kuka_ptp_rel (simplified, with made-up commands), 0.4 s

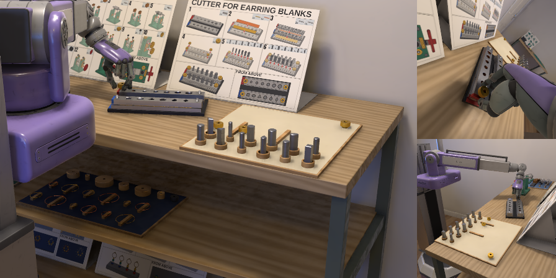R joints -28 82 212 -36 -96 107, 684 208 55, -4 -3 -100, 19 -98 2, 23, tips 14 28 121, 25 70 124, 5 61 123, -8 29 65, -17 31 57. Torso joints 702. Base. Camera -864 -854 626, 83 42 -37, 45 -89 1

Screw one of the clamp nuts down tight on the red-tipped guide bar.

PTP_REL {A1 2.47, A2 -1.31, A3 -86.6, A4 1.49, A5 30.94, A6 -38.61}
GRIP(31.7)
SET_thumb({thumb_x 0.6, thumb_y -0.2, thumb_z 0.5})
SET_index({index_x -1.0, index_y -3.3, index_z 0.1})
SET_middle({middle_x 0.2, middle_y 5.0, middle_z 0.2})
SET_ring({ring_x -0.8, ring_y 1.8, ring_z 8.0})
SET_little({little_x -0.5, little_y 0.5, little_z 6.5})
SET_base({forward 0.3, left 0.1, turn_left -0.02})
